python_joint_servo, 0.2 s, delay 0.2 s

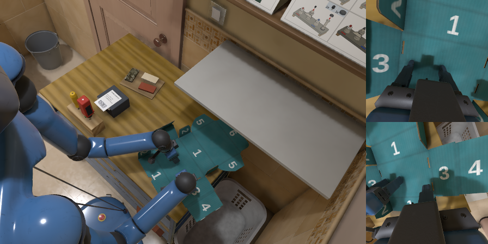R joints -12 3 101 12 -87 13, 497 -80 71, 24 26 -93, 4 -96 -26, 0. L joints -20 7 87 -6 -79 23, 520 82 18, 28 1 -96, 4 -100 0, 66. Torso joints 775. Base. Camera 212 -401 1241, 31 43 -85, 87 -49 7
right.servo_j([-0.207, 0.054, 1.757, 0.211, -1.513, 0.218])
right.gripper.move(0.000)
left.servo_j([-0.346, 0.129, 1.520, -0.108, -1.386, 0.396])
left.gripper.move(0.066)
torso.move(0.775)
base.move(0.000, 0.000, 0.000)

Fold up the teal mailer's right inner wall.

right.servo_j([-0.023, 0.135, 1.647, 0.143, -1.551, 0.013])
left.servo_j([-0.340, 0.131, 1.482, -0.101, -1.355, 0.394])
torso.move(0.774)
